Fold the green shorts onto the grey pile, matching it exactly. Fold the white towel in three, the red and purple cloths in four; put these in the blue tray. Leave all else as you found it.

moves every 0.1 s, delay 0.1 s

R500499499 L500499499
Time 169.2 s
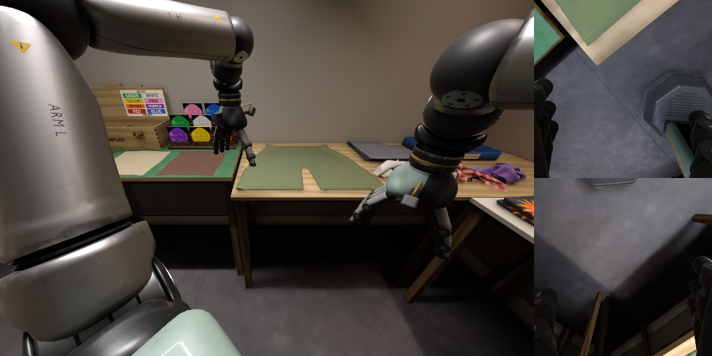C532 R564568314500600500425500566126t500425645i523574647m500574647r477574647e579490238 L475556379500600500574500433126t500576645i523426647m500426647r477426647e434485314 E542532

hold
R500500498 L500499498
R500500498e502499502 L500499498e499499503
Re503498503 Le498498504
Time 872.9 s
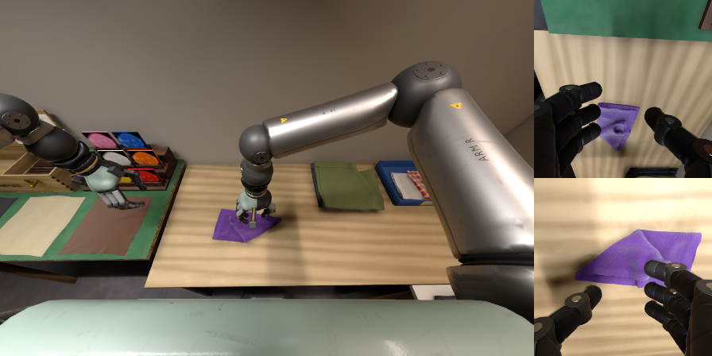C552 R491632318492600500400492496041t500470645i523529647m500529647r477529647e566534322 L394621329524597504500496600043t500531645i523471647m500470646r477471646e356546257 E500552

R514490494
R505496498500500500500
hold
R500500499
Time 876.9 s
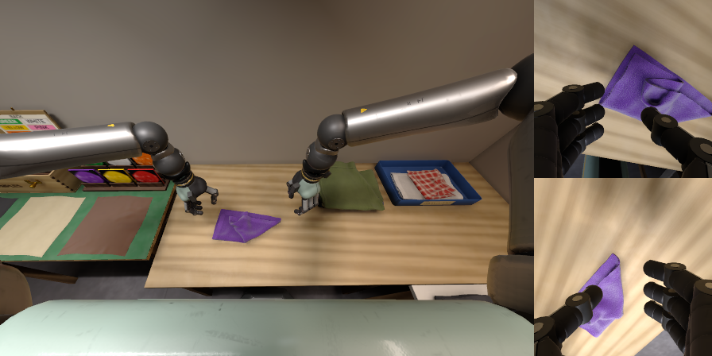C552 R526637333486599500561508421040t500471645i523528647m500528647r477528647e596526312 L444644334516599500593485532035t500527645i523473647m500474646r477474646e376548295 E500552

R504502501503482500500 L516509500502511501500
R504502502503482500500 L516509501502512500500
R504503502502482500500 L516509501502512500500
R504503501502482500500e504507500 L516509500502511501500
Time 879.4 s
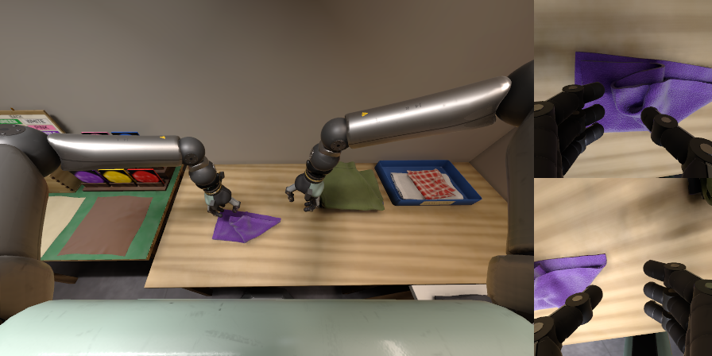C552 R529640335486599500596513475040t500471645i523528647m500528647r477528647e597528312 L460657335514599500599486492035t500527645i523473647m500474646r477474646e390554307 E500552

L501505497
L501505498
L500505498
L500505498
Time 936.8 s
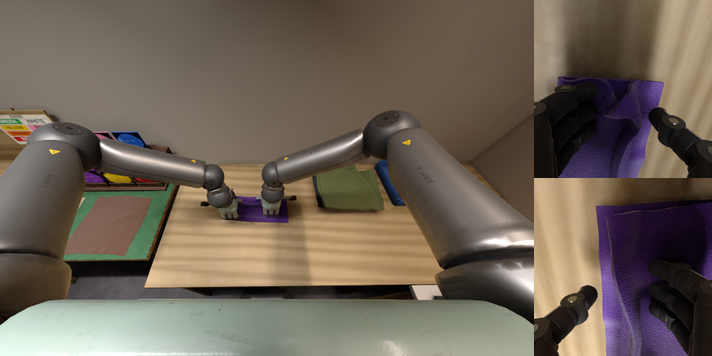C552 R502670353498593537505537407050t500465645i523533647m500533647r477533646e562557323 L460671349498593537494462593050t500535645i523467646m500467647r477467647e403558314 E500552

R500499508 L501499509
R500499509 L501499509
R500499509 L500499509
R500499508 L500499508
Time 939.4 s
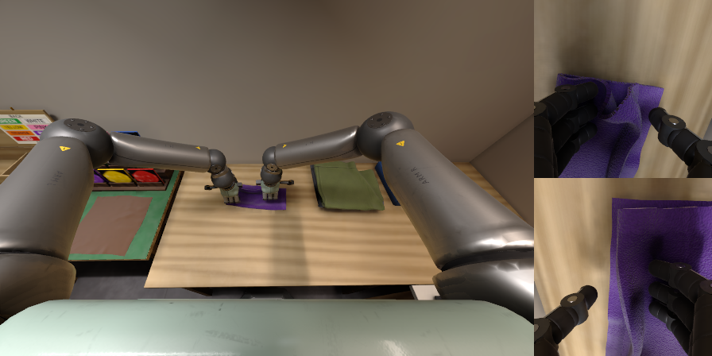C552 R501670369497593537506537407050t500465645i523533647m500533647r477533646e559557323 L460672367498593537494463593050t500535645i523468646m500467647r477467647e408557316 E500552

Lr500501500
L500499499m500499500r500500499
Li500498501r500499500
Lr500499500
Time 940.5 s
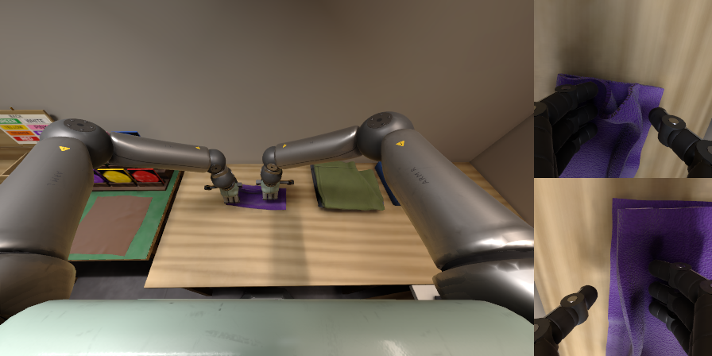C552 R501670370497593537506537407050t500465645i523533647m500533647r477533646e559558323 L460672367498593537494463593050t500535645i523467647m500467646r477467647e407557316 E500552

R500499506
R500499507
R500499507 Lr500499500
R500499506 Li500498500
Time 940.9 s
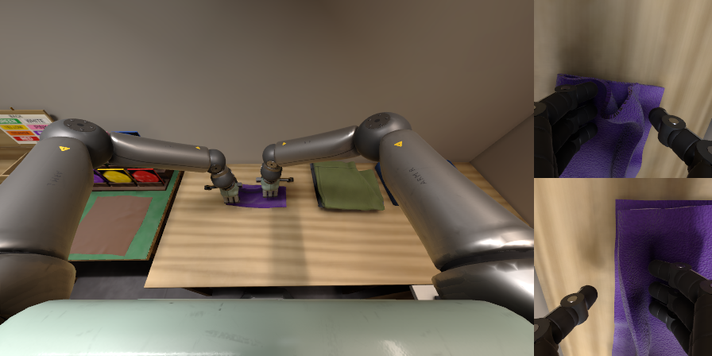C552 R501670373497593537506537407050t500465645i523533647m500533647r477533646e558558323 L460672366498593537494463593050t500535645i523467647m500467646r477467647e407557316 E500552

R500500506
R500500507501501500500
R501499507
R501499506
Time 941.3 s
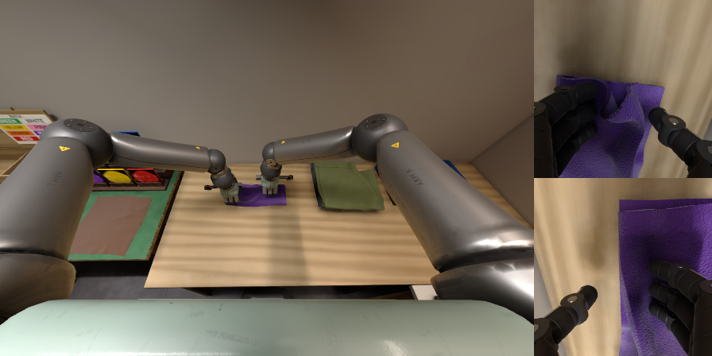C552 R501670377498593537505537407050t500465645i523533647m500533647r477533646e557559323 L460672367498593537494463593050t500535645i523467646m500467646r477467647e407557316 E500552

R500499506
R500499504
R501499501
hold
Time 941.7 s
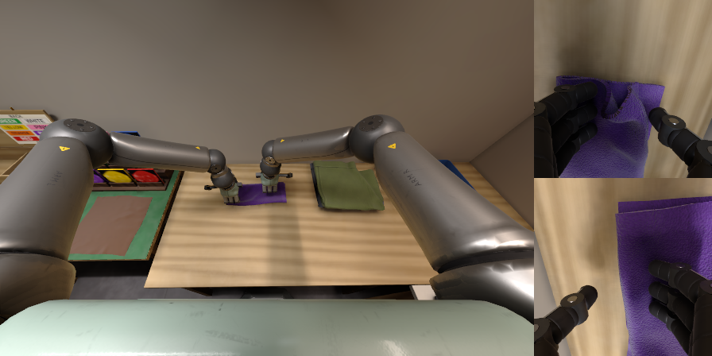C552 R501670379498593537505537407050t500465645i523533647m500533647r477533646e556559323 L460672366498593537494463593050t500535645i523467646m500467646r477467647e407557316 E500552

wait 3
Lr500500499
Li500498501
Lm500499501
R501499502 Lr500499500
R500499505
R500500506
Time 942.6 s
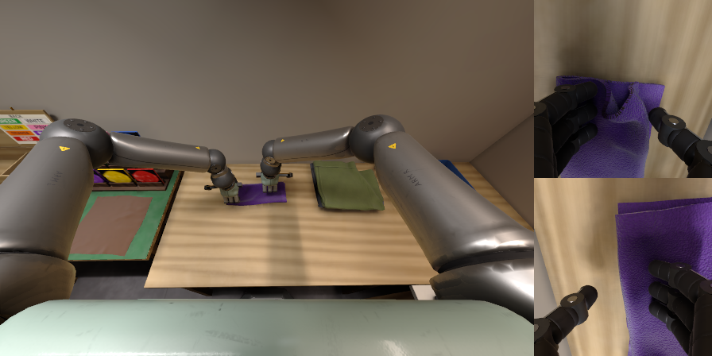C552 R501670380498593538505538407050t500465645i523533647m500533647r477533646e555559323 L460672367498593537494463593050t500535645i523467647m500467647r477467646e407557316 E500552

R500500506 Lr500499501
R501499507
R501499507 Lm500499500
R500499506 Li500499500
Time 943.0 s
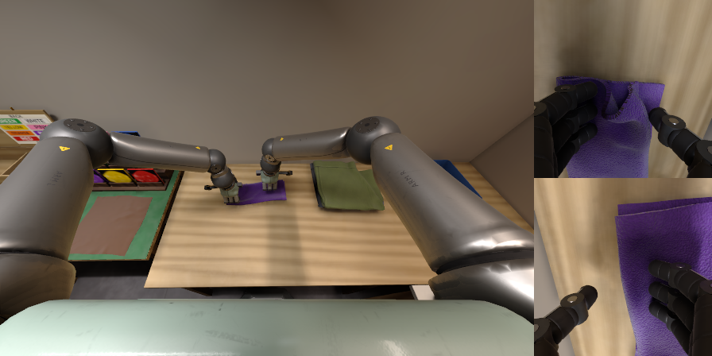C552 R501670383498593537505537407050t500465645i523533647m500533647r477533646e554560323 L460672367498593537494463593050t500535645i523467647m500467647r477467646e407557316 E500552

R500499506
R501499507e496508499
R501500507e498510498
R501500504e497508499
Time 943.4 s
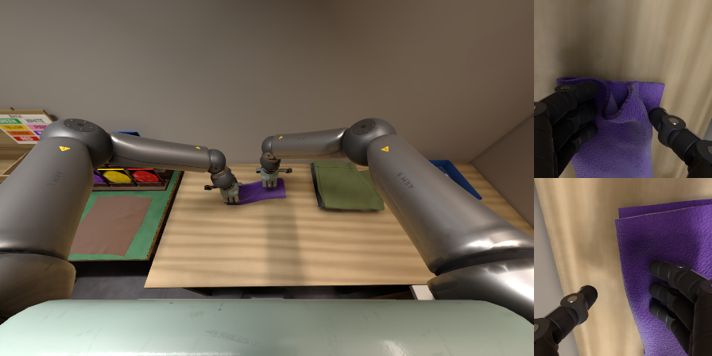C552 R501670386498593537505537407050t500465645i523533647m500533647r477533647e553562322 L460672367498593537494463593050t500535645i523467647m500467647r477467647e408557316 E500552

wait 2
Li500498500m500498500r500498501
Rr500499500 Lm500498499
Lr500498500
hold
R501499500 Li500499500
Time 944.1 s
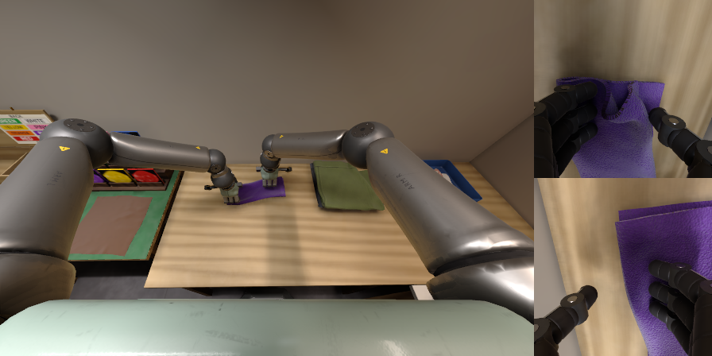C552 R501670387498593537505537407050t500465645i523533647m500533647r477533647e553563322 L460672367498593537494463593051t500535645i523467647m500466646r477467647e407557316 E500552

hold
Lm500499501
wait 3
R501500495 Lr500498500
R501500490
R501499488500499500500
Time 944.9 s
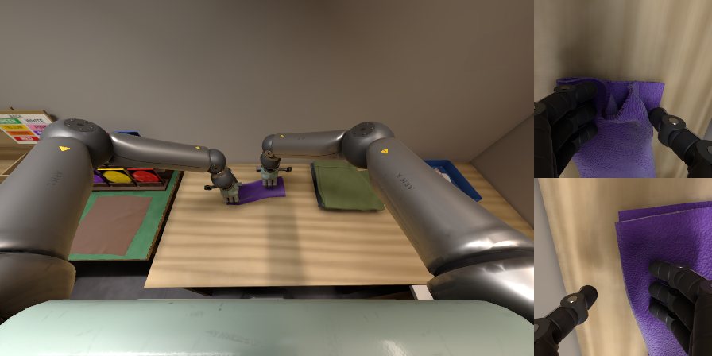C552 R501670386498593537505538407050t500465645i523533647m500533646r477533647e554562322 L460672366498593537494463593051t500535645i523467646m500467647r477467646e407557316 E500552

R501499489 Lm500500501
R501500489
R501500488 Lr500498501
R501499489
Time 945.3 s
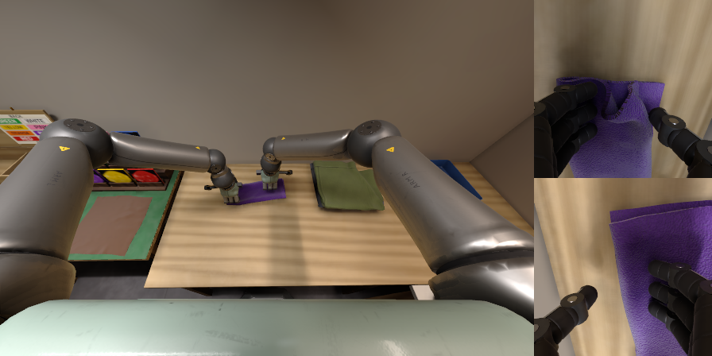C552 R501670382498593538506538408050t500465645i523533647m500533646r477533647e557562323 L460672366498593537494463593050t500535645i523467646m500467647r477467646e407557316 E500552

R501499489
R501499489 Lm500500499
R501500488
R501500489 Lr500498500
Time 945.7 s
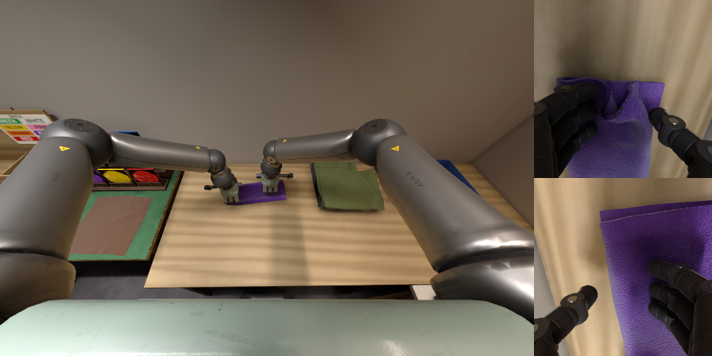C552 R501670377498593538506538408050t500465645i523533647m500533646r477533647e559561323 L460672366498593537494463593050t500535645i523467646m500467647r477467647e407557316 E500552

R501499489 Lm500499500
R500499489r500501500
R500499488
R500500488
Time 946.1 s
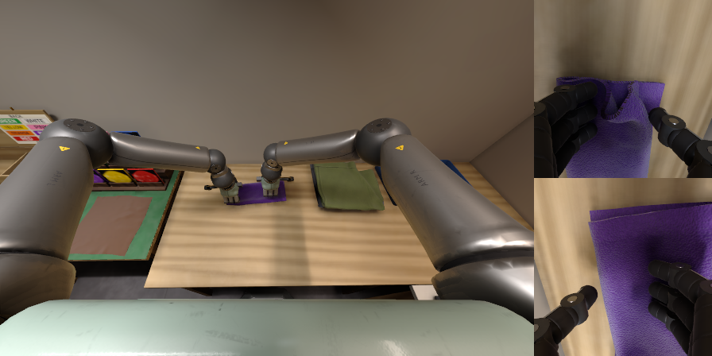C552 R501670373497593538506538408050t500465645i523533647m500533646r477533647e560561323 L460672366498593537494463593050t500535645i523467646m500467646r477467647e407557316 E500552

R501499489
R501499489
R501499489
R501500489
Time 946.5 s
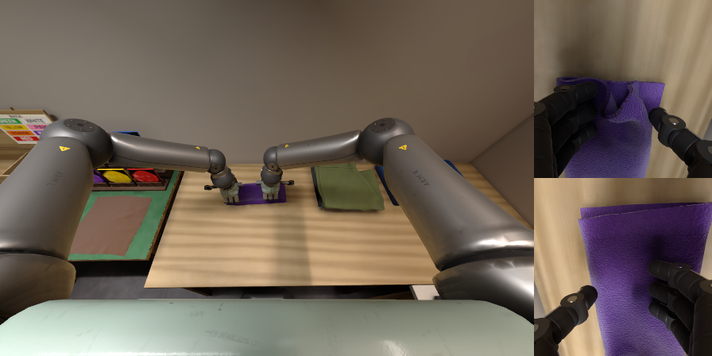C552 R501670368498593538506538408050t500465645i523533647m500533646r477533646e562561323 L460672366498593537494463593050t500535645i523467646m500467646r477467647e407557316 E500552

R501500490
R500499494
R500499497 Li500499501m500499501
hold
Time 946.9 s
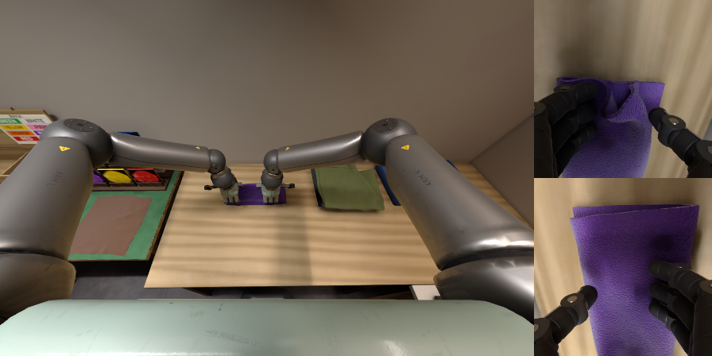C552 R501670365497593538506538408050t500465645i523533647m500533646r477533646e563561323 L460672367498593537494463593050t500535645i523467646m500467646r477467647e407557316 E500552

hold
R501490499
R502481499
R503477499
R504479499 Li500499500
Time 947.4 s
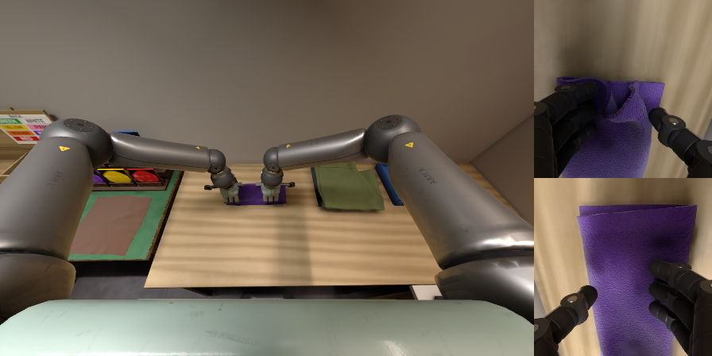C552 R502665365497593538506538408050t500465645i523533647m500533646r477533646e565557323 L460672366498593537494463593050t500535645i523467647m500467647r477467647e407557316 E500552

R510485500497500501500e511488500
R517491501494500503500e519489499
R521494500493500504500e525494497
R521494500493499504500 Li500499500
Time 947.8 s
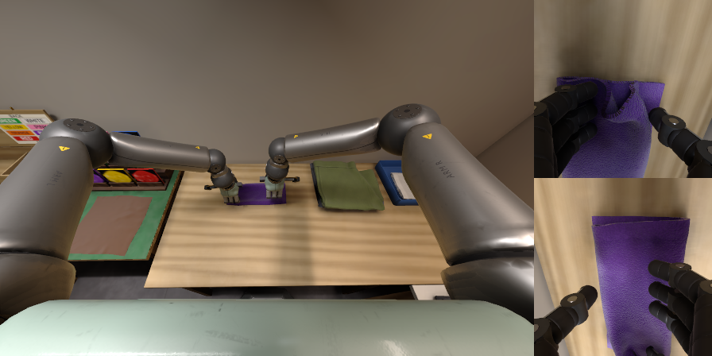C552 R507659365495594532505533406050t500465645i523533647m500533646r477533646e573552322 L460671367498593537494463593050t500535645i523467647m500467647r477467647e407557316 E500552

R521494500493499504500 Lm500499500
R521495500493499504500
R521494500493499504500
R521495500493499504500 Li500499500
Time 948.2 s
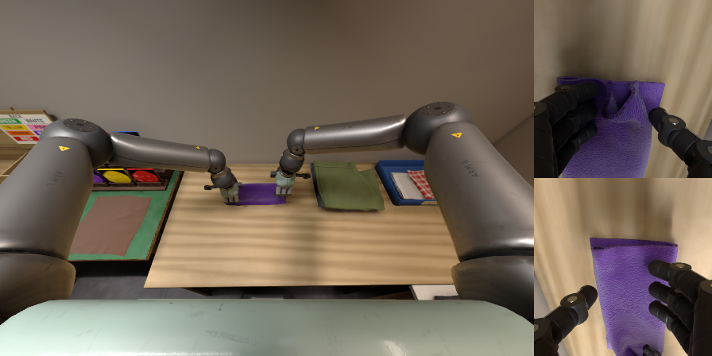C552 R516658366489597522505523403050t500465645i523533647m500533646r477533646e583551320 L460672366498593537494463593050t500535645i523467647m500467647r477467647e407557316 E500552

R521495501493500504500 Lm500499500r500499500
R521494501493500503500
R521494500493499503500 Lm500499499
R519495500494499504500
